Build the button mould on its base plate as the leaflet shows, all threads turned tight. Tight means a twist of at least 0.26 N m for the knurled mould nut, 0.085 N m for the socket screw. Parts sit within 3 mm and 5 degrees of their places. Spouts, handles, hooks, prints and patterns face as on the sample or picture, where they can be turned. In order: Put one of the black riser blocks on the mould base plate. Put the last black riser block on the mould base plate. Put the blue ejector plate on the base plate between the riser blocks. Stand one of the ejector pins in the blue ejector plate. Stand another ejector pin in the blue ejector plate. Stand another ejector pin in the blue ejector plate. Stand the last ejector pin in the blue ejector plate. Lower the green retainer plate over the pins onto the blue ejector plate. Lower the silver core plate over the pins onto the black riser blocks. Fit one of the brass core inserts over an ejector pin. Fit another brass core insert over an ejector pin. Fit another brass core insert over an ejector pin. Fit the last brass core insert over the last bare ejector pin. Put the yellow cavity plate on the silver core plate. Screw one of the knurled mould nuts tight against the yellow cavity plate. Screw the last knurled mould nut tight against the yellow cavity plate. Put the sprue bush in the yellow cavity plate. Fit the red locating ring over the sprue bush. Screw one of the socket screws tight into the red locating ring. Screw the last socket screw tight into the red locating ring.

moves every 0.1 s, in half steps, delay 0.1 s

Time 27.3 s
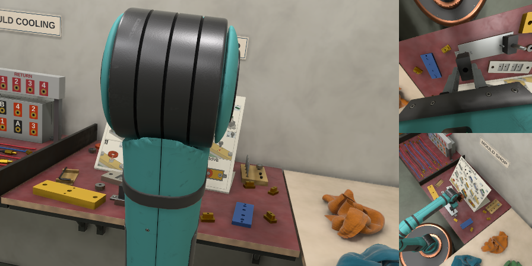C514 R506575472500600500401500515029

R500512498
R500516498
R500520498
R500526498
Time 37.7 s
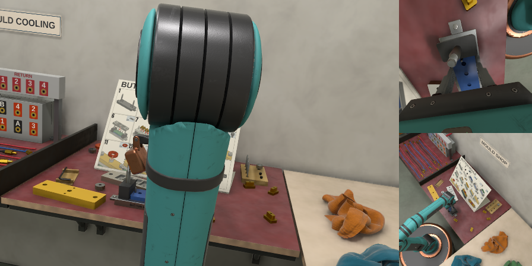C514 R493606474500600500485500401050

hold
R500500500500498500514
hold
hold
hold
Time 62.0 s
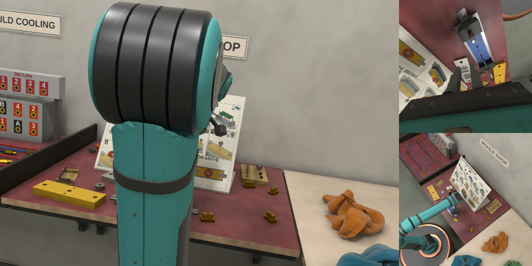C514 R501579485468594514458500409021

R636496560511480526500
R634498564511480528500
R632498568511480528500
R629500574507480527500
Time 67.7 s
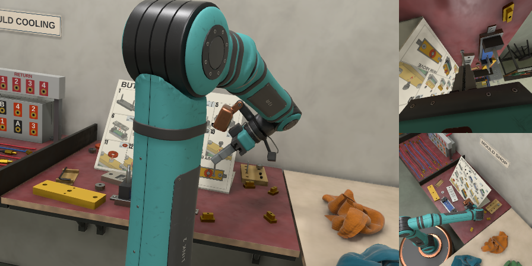C514 R522581492431571511485500401003

R370500429
R372506430
R378514432
R396530443
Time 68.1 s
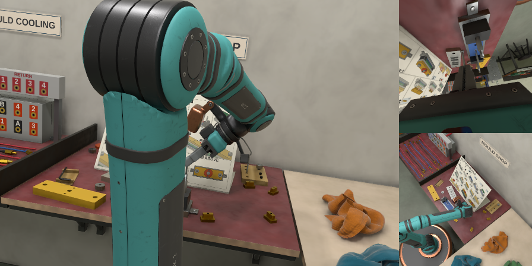C514 R502582482431571511485500401003

R420544455
R451548473
R476542486
R489526494
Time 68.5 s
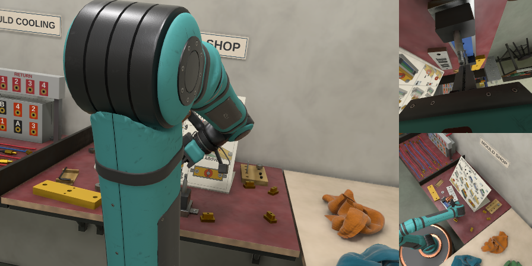C514 R490589475430571511485500401003

hold
hold
R500500498
hold
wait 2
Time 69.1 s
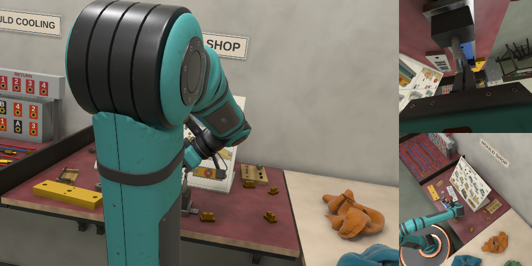C514 R489591475430571511485500401003

R500502498
R500506498
R500510498
R500512498
R500512498
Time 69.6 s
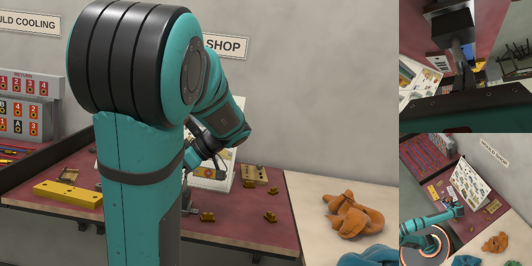C514 R489592475430571511485500401003

R500510498
R500506498
hold
hold
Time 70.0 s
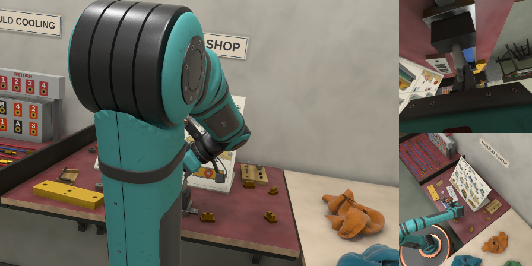C514 R489594475430571511485500401003

hold
R500498498500500500518
hold
hold
hold
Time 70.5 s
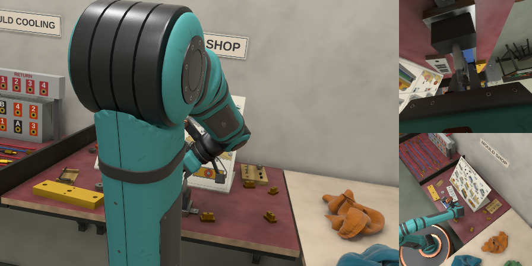C514 R489594474430571511485500401021

R498496498
R498478498
R502456500
R515430504
R534414513
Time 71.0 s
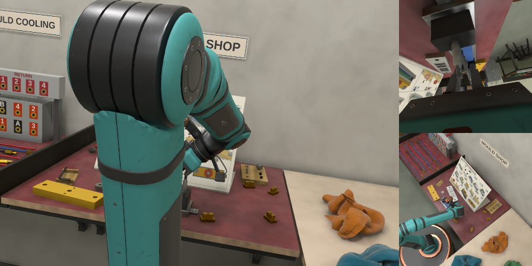C514 R489591475430571511485500401021

R569420526
R599440537
R624464546
R635482550
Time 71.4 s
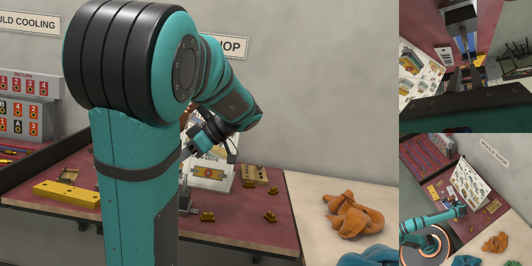C514 R497580478430571511485500401021

R641492551
R642498553
R642500553
R642500555
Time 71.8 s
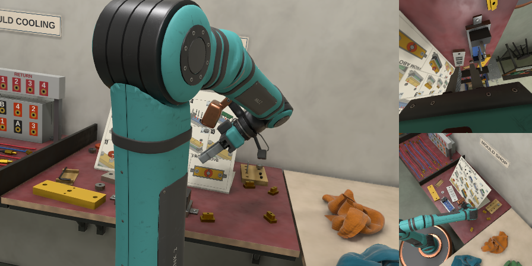C514 R518577486430571511485500401021

R639502562
R636502568
R627504580
R617506591
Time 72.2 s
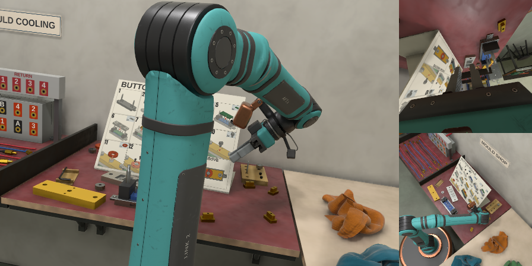C514 R542578497430571511485500401021

R601508606
R581510621
R553510634
R527512642
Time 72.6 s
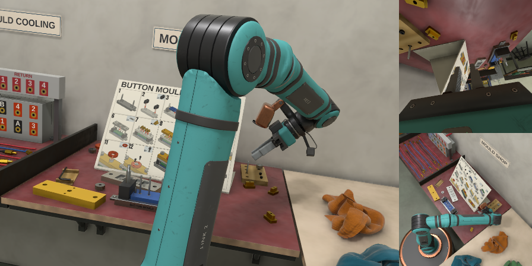C514 R558579513430571510485500401021

R504514645
R491516645
R485520632
R484524612
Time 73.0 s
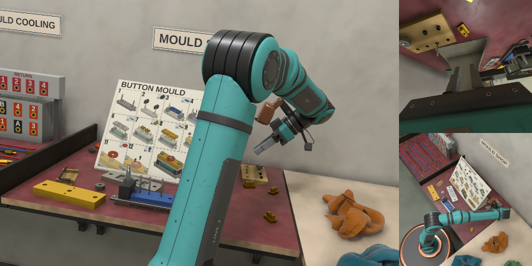C514 R560581532430571510485500401021

R488526581
R491524550
R496516525
R498508510
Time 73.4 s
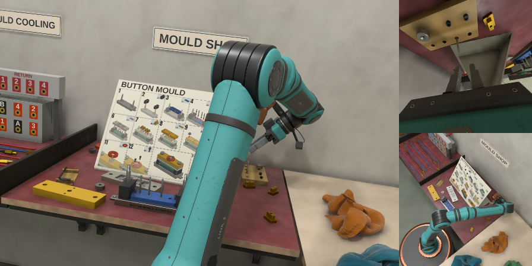C514 R558585547430571510485500401021

hold
hold
hold
hold
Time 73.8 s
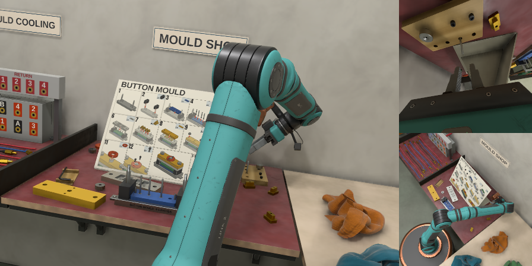C514 R558587549430571511485500401021

R494514501
R492532503
R490550503
R494558501
R496552499
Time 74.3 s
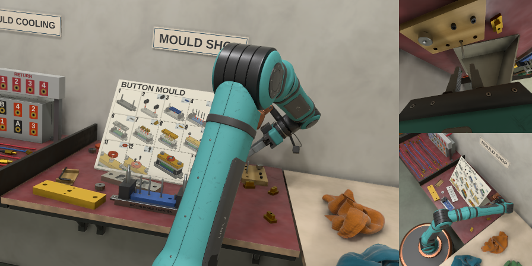C514 R557590549430571510485500401021

R498542498
R500524498
hold
hold
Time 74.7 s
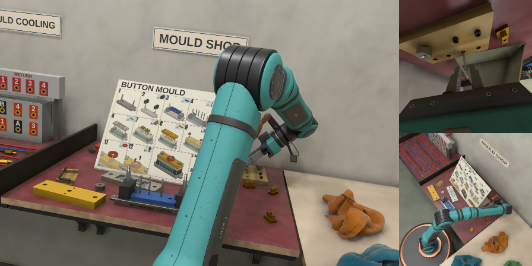C514 R557598549430571511485500401021

hold
hold
R498498498500500500479
hold
hold
